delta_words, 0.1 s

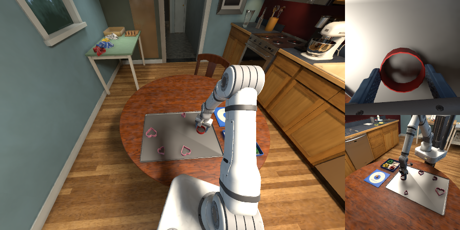R 222 734 508, 0 100 -1, -87 1 50, 67. Base. Camera 1517, 0 75 66, 100 0 0

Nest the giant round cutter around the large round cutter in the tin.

R right 0 tipaway 0 close 2 B500500500
